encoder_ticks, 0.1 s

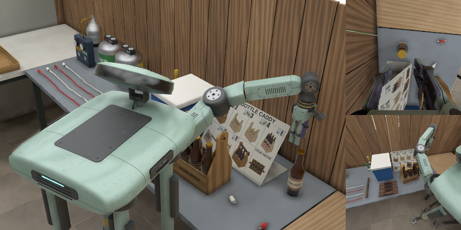R joints 11 115 87 57 70 106 34, 677 -411 293, -1 1 -100, -96 28 1, 52. Torso joints 618. Base. Camera -787 -701 1261, 73 44 -53, 52 -85 0
2174,3355,3034,2696,2844,3258,2440,52,618,0,0,2048

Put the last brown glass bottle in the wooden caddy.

2199,3335,3049,2688,2861,3233,2431,52,618,0,0,2048
